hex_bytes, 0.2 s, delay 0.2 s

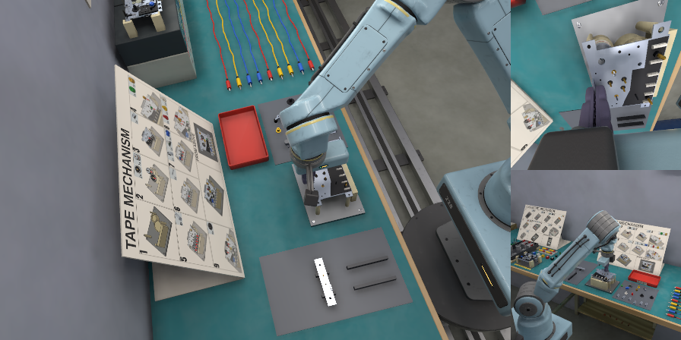R 30 714 403, 0 100 0, 98 0 21, 1. Camera 791, -10 85 51, 99 12 0

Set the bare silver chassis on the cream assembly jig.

8037FF826800800800FFF
